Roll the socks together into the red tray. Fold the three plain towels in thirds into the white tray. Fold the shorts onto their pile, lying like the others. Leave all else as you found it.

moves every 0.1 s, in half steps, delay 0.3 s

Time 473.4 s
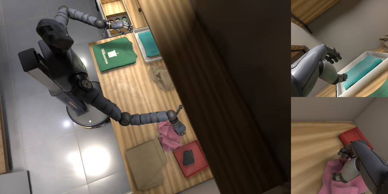C571 R592825297502600499579498438060t515510624i521585625m504585625r487585622l473588609e491782304 L487793488570571503429571497045t515483625i521423625m504423625r487422622l472420609e361780517

R504526499500498500500
R502532499
R499534498
R500530500
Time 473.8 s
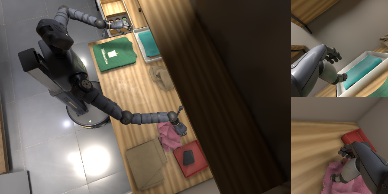C571 R594829297502600499581498442067t514506624i521588626m504588625r487588622l473588609e492781306 L487793488570571503429571497045t515483625i521423625m504423625r487422622l472420609e361780517

R500520500
R500512500
R500510500
R500510500
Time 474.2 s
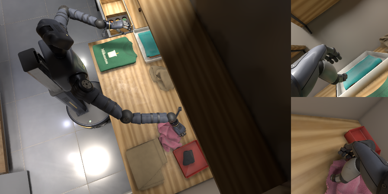C571 R594835296501600499581498442067t514506624i521588626m504588625r487588622l473588609e492783308 L487793488570571503429571497045t515483625i521423625m504423625r487422622l472420609e361780517

hold
Rt501500500
hold
hold
